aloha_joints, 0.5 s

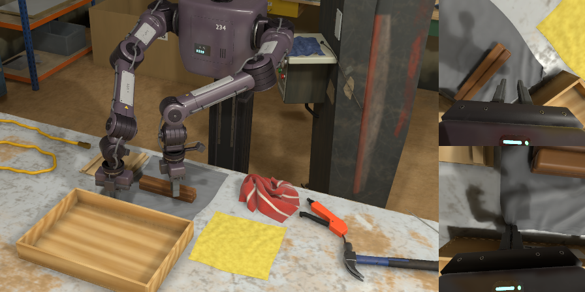R joints 83 0 -129 33 -60 27 123, 632 -123 17, 0 0 -100, -17 98 0, 2. L joints 88 9 -109 62 -73 8 92, 564 55 75, -1 0 -100, 79 61 -1, 24. Torso joints 759. Base. Camera 1833 669 1114, -80 -29 -53, -37 93 3
[1.542, 0.150, -1.900, 1.074, -1.267, 0.135, 1.610, 0.21, 1.452, -0.007, -2.248, 0.574, -1.055, 0.473, 2.148, 0.02, 0.759, 0.000, 0.000, 0.000]

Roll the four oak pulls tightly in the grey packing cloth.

[1.523, 0.127, -1.925, 0.929, -1.254, 0.176, 1.829, 0.21, 1.449, -0.010, -2.250, 0.568, -1.054, 0.475, 2.148, 0.04, 0.760, 0.000, 0.000, 0.000]
